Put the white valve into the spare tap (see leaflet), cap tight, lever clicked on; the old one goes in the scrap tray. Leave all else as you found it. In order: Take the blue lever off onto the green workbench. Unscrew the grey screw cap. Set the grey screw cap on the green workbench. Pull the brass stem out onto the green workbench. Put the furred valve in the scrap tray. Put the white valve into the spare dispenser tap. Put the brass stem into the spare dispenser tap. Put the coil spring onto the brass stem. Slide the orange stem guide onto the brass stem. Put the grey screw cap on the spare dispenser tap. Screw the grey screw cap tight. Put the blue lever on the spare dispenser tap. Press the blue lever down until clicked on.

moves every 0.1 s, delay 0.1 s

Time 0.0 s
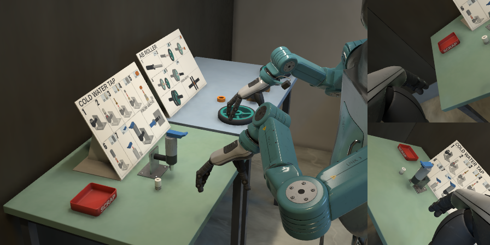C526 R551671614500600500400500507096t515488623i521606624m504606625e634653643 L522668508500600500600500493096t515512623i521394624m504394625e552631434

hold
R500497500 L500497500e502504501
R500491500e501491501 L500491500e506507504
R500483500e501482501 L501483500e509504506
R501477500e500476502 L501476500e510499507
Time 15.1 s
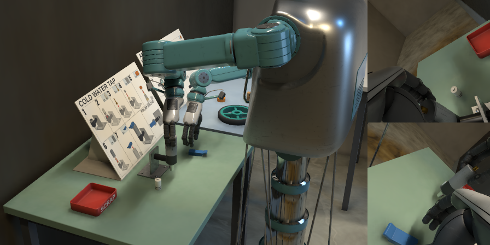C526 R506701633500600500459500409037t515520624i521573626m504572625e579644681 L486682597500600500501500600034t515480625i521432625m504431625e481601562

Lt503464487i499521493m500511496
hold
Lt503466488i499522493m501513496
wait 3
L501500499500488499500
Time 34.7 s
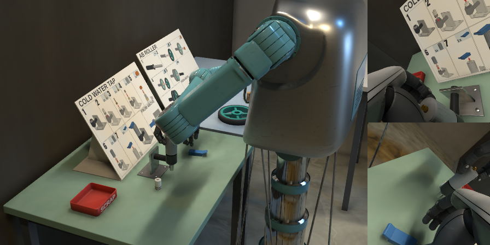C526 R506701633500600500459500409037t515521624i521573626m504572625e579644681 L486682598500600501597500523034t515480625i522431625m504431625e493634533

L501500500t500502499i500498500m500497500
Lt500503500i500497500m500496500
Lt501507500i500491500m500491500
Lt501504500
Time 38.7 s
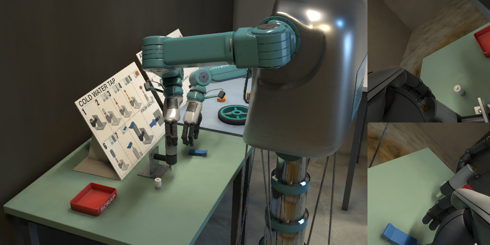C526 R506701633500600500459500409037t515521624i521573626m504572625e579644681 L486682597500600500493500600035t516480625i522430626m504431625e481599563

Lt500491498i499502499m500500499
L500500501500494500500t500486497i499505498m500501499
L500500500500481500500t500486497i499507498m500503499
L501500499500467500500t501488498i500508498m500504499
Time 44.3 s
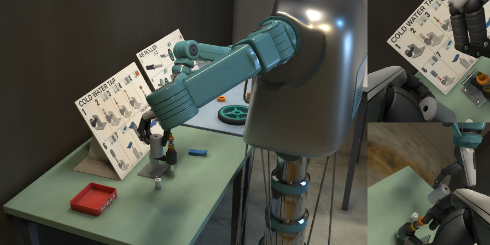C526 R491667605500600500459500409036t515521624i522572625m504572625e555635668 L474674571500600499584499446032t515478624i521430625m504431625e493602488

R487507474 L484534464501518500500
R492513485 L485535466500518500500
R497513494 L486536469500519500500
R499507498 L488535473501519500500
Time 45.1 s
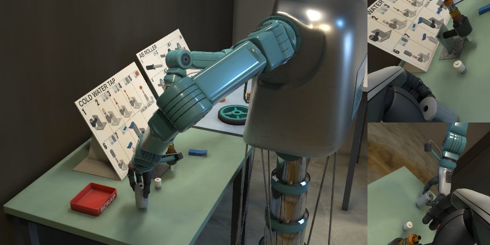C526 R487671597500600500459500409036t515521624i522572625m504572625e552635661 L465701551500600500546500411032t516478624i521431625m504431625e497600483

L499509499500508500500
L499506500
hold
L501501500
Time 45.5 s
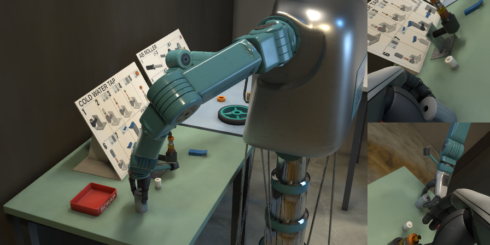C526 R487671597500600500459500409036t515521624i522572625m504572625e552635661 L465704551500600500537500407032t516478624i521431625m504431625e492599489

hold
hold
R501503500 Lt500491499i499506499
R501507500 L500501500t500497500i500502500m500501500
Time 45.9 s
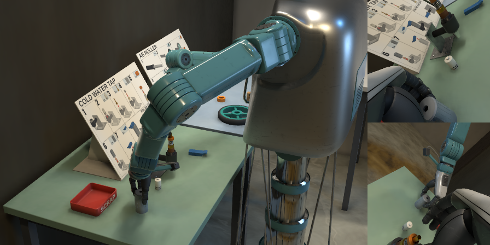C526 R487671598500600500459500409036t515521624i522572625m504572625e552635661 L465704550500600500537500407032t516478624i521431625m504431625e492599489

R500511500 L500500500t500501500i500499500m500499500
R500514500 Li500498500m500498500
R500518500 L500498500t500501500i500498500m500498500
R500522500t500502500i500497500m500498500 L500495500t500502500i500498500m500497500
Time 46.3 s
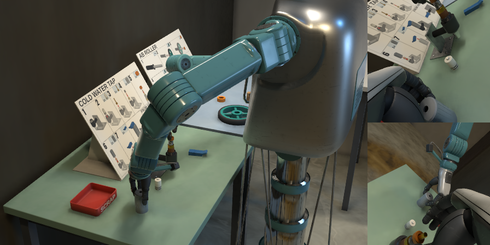C526 R487678598500600500459500409036t515521624i522572625m504572625e553636660 L465704550500600500537500407036t516480625i521428626m504429625e492599489

R500522500t500504500i500495500m500496500 L500490500t500505500i500494500m500493500
R500519500t500504500m500496500 L500487500t500506500i500492500m500492500
R500513500t500504500i500495500m500496500 L500484500
R500507500t500503500i500495500m500496500e499498502 L500484500
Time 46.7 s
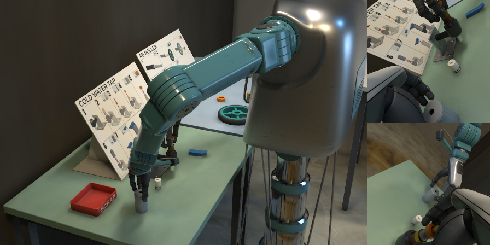C526 R487685598500600500459500409028t516525624i521568625m504569625e554638659 L465700550500600500537500407048t516485625i521422626m503422625e492596488

R500503500t499503500i500495500m500496500e498497504 L500490500
R500501500t499503500i500495500m500496500
Rt500504500i500495500m500496500 Lm501500500
Rt500504500i500495500m500496500
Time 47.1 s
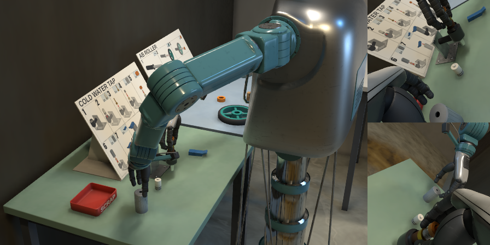C526 R487687598500600500459500409019t515529624i521562626m504564625e554638659 L465696550500600500537500407051t515486625i521420626m504420625e492592487

R500499500t500501500i500494500m500496500
R500497500t500499500i500500499m500496500
R500495500m500495500 L500499500
R500492500m500495500 L500493500
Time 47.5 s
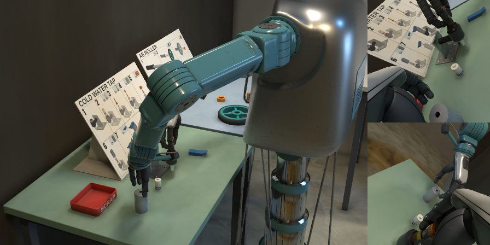C526 R487686597500600500459500409016t515528625i522559626m504559625e554638659 L465696550500600500537500407051t516486625i521420626m504420625e492592487

R500490501t500505499i499496500m500500499 L500485501500501500500t500497500i500503500m500503500
R502487506t501510498i499494499m500500499 L502479506t500495500i500505500m500505500
R505485512t500507498 L506476514500501500500i500505500m500505500e506493493
R509488522t500505499i500496499 L512476524500502500500t499495500i500505500m500505500e509505491
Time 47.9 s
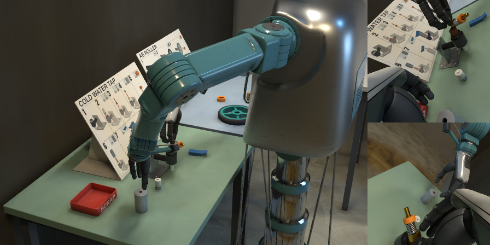C526 R488680600500600500458500409006t516535623i521555624m504558625e554637663 L466688553500600500536500407043t516483625i521424626m504425625e493587486

R513493530t500503500m500499500 L516477533t499496500i500504500e506512495
R516498537t500500502i500499502m500496501 L517480538500502500500m500501500e499512502
R517502539t500500501i500499501 L518482541t500499500m500501500e491511512
R515504535t500502501i500497500m500495500 L519486543500501500500t500499500
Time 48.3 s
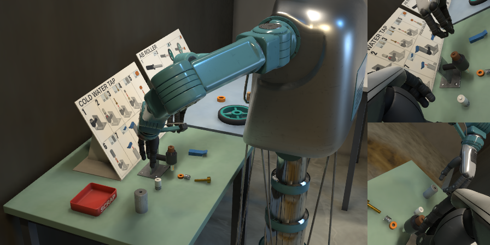C526 R494678612499600500458500409003t515536624i521554626m504556625e560637672 L472680566500600500534500406037t515479625i521428626m504427625e494591485

R512504529t500504501i500497500m500495500 L519489543500501500500
R509504522t500504500 L520493544501502500500
R507503515t500505500 L520497544
R504502508t500505499i500496499m500498499 L518502539500501500500
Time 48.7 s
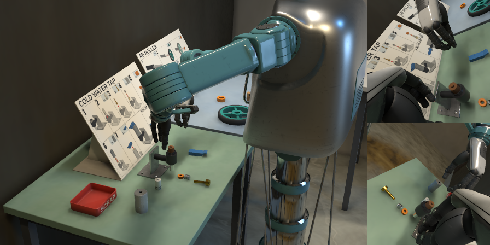C526 R499680624500600500459500409000t515539625i521552626m504550626e569638681 L482676587500600500532500405036t515479625i521428626m505428625e485597498

Rt500508497i500494497m500498498 L515507532500502500500
Rt501509497i499493498 L510512522
Rt500504499i500497499m501500500 L505514513
L503511505500501500500
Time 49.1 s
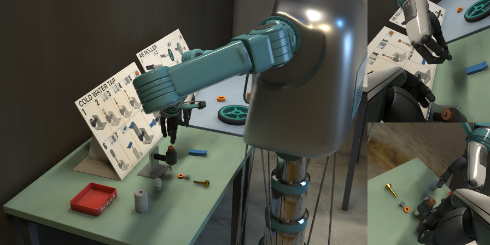C526 R499680625500600500459500409000t515542624i521551626m504549624e569638682 L487679597500600500530500405036t515479625i521428626m505428625e481602507

L501507501500502500500
Rm500499500 L500503500
Ri499497499
hold
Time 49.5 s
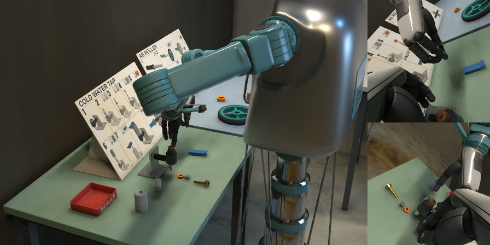C526 R499680625500600500459500409000t515541625i521551626m505549625e569638682 L487682598500600500529500404036t515479625i521428626m505428625e481604509

Rt501503499
hold
Ri500497499
hold
hold
hold
Rt500503499i500498499
hold
hold
Ri499497499
Rt500504499
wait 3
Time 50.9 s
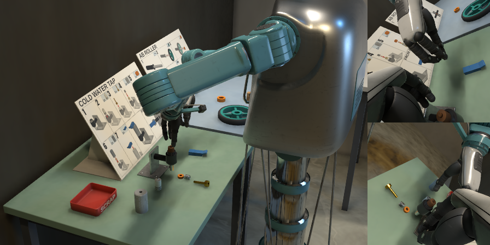C526 R499680625500600500459500409000t515541625i521551626m504550625e569638682 L487682598500600500529500404036t515479625i521428626m505428625e481604509

hold
hold
hold
Rt500503499i500497499
hold
hold
hold
hold
Rt501503499
hold
hold
hold
Rt500504499
hold
hold
hold
hold
hold
hold
hold
hold
hold
hold
hold
hold
Rt500503499
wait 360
R506501497499501498500m500500499 L500507500
R513502492499501497500t500495500i500505501m499508501 L500513501t500497500i500503500m500503500
R521505488498501496500t500479501i501518502m499523503 L500515501t500494500i500506500m500505500e500506504
R527507484498502495500t501474501i501529500m500531501 L500513500e500505504
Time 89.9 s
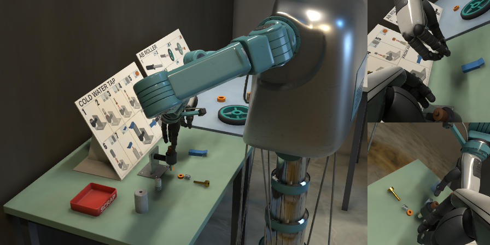C526 R503681623503600499458500409000t515539624i521554626m504554625e570639682 L487686598500600500529500404033t515477625i521430626m505430625e482605510

R529509483497502494500t500474500i499526499m500522499 L501510500t500495500i500506500m500505500
R528511484497502494500t500484499i499517498m500515498 L500506500t500495500i500506500m500505500
R521513488498502495500i499508499m500507499 L499503500t500495500i500506500m500505500
R513512492498501497500 Lt500495500i500506500m500505500
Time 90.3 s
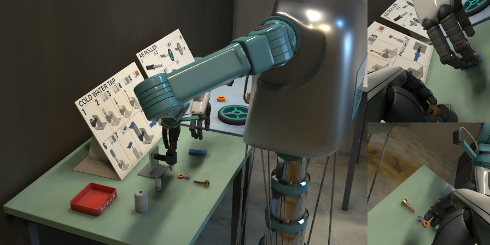C526 R516686615511599495454500411057t515511625i521583626m504583625e577644681 L487689598500600500529500404018t515470625i521438626m505437625e482607511

R506507496499501498500 Lt500499500i500501500m500505500
Lm500505500
Lt500495498i499505498m500501499
Lt501490497i499508497m500501498
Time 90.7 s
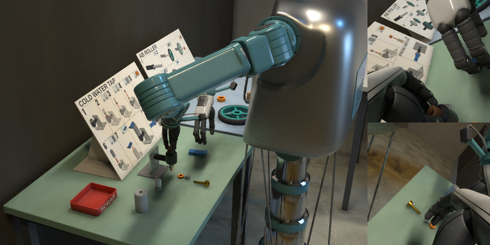C526 R518688614513599494454500411059t515510625i521584626m504585625e579645680 L487689598500600500529500404016t515470625i521439626m504440626e482607511

Lt501487497i499509498m500503498
Rt500497500i499503500m500495498
Rt500491501i498510501m500481490 L500500500i500509498
Rt500484500i496517500m501463470 Lt501489497i500509497
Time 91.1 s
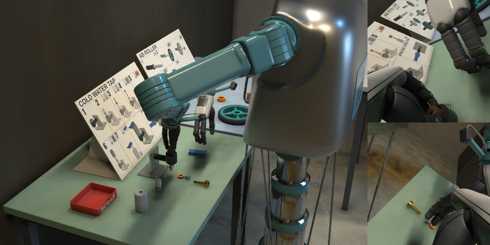C526 R518688614513599494454500411060t515508625i521586626m504581624e579645680 L487689598500600500529500404014t515469625i521440626m504440625e482608511

Rt500482498i495516498m502466456
Ri496511497m502480461
Rm501495479
Rm501499492
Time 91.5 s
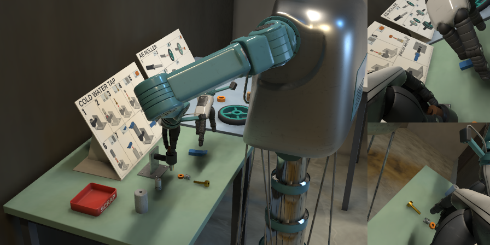C526 R517688614513599494454500411070t515489623i515605624m506544576e579645680 L487689598500600500529500404014t515469625i522440626m504440625e482608511

Rm500500498
hold
Lt501491497i499507497m500502499
Lt501490497
hold
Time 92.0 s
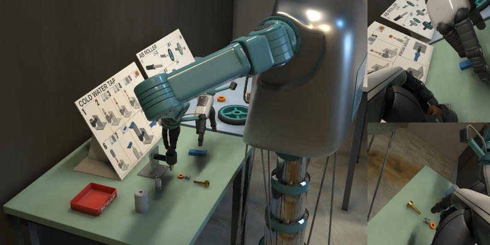C526 R517688614513599494454500411071t515488623i515606623m506543574e579645680 L487689598500600500529500404014t515469624i522440625m504440625e482608511

hold
hold
Lt502489497i499508498
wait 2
Rt500510501i500488502 L500497500
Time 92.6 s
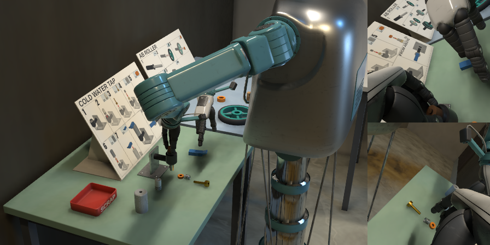C526 R517688614513599494454500411071t515488623i515606623m506543574e579645680 L487689598500600500529500404014t515469624i521440626m504440625e482608511

Rt500516501i500483502 L500493500t502488497i500509497
Rt500516501i500484501 L500490500
R500501499t500513500i500488500 L500488500i499509497
R499502493498500497500t500513500i500488500 L500486500
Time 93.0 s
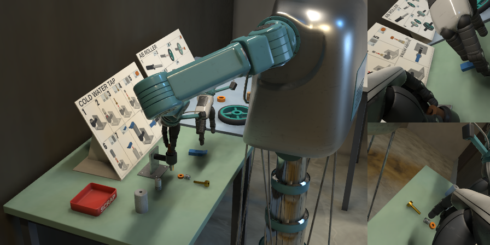C526 R517688614513599494454500411047t515504624i515589625m506543574e578645680 L487686598500600500529500404014t515469624i522440626m504440625e481605510

R498503485496500493500t500514500i500488500 L499484499
R496505476495500490500t500508500i500492500 L492482495t502487496
R496508467495500489500i500497500m500500499 L483482489500499500500i500510496m500503499
R496512458494500488500t500498500i500498500m500501500 L473488481
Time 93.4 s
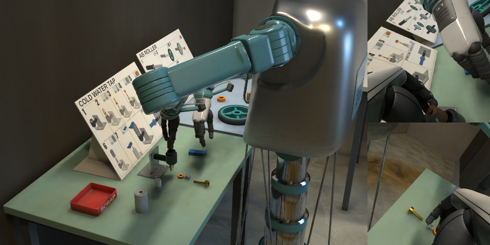C526 R517689606524596487454500411027t515517624i515576625m506543574e572646672 L484679597500600500529500404014t515468624i521440626m504440625e481600507

R496515452494500488500t500502500i500496500m500500501 L464494475e504478483
R496518455494500489500t500504500m500500501 L459500471e504478485
R496520462494500489500e481496464 L457504471e503481491
R497522474495500490500t500503500i500496500m500500499e482493473 L458507471500499499500e502487495
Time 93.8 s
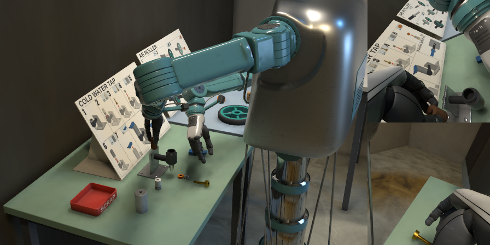C526 R515695589538590480454500411025t515518624i515573625m506544575e566647659 L471677588500600500529500404013t515468624i522440625m504440625e483593501

R497520486496500492500t500501500i500499500e485492481 L457508471500499500500e503496495
R498515495t500503500i500497500e491495490 L457510472e503506495
R500509499t500501500i500501500e496497497 L459513472
L460515472500499500500
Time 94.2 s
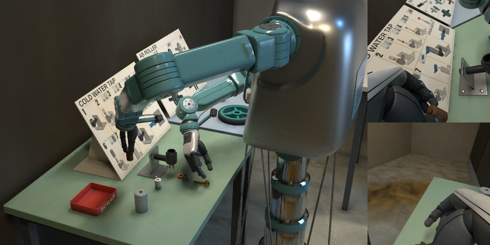C526 R515703581549584475454500411020t515522624i515571625m506543574e559644650 L450681574500600500530500405013t515468624i522440625m504440625e484593499

R500501501t500499500 L461517472
L464519475
L468521479500500501500
L478522485
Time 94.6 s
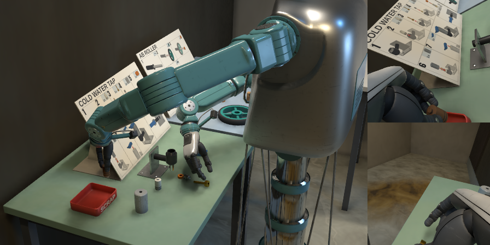C526 R515704581548584475454500411021t515521624i515572625m506543574e559644650 L434689563501600500531500405013t515468624i522440625m504440625e485603502

L486521490
L493516495
L498511499
L500505501
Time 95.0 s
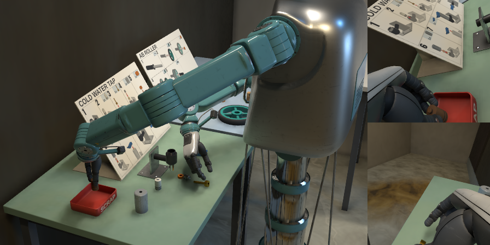C526 R515704581548584475454500411021t515521624i515572625m506543574e559644650 L429696560500600500531500405013t515468624i522440625m504440625e485610506

L500502500
hold
hold
L500506500
L500512500
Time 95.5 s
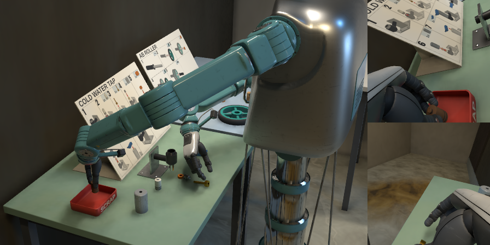C526 R515704581548584475454500411021t515521624i515572625m506543574e559644650 L429698560500600500532500405013t515468624i522440625m504440625e485611506

L500515500
L500515500
L500514500
L500512501
